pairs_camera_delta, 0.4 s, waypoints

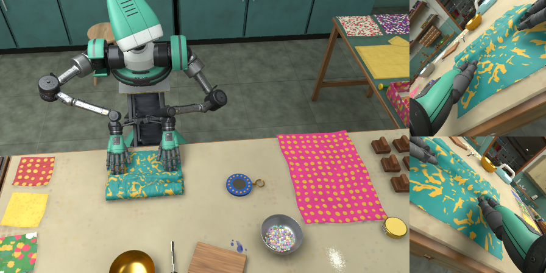R -392 121 1798, 0 78 62, 10 62 -78, 30, tips 55 104 74, 27 144 97, 4 153 102, -18 145 97, -40 122 85. L -178 104 1813, 1 78 62, -10 -62 78, 29, tips 55 -104 74, 27 -143 97, 4 -153 103, -17 -144 97, -40 -123 85. Base. Camera 2270, 1 -66 -75

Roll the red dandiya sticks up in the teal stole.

R: position x=+2 y=+15 z=-13 rotation rx=-0.1 ry=+0.0 rz=+0.0 grip=+1 thumb thumb_x=+0 thumb_y=+0 thumb_z=+0 index index_x=+0 index_y=-1 index_z=+0 middle middle_x=+0 middle_y=+0 middle_z=+0 ring ring_x=+0 ring_y=+0 ring_z=+0 little little_x=+0 little_y=+0 little_z=+0 | L: position x=+2 y=+15 z=-13 rotation rx=-0.1 ry=+0.0 rz=+0.0 index index_x=-1 index_y=+1 index_z=+1 middle middle_x=+0 middle_y=+0 middle_z=-1 ring ring_x=+0 ring_y=+0 ring_z=+0 little little_x=+0 little_y=+0 little_z=+0 | base forward=+0 left=+0 turn_left=+0.0
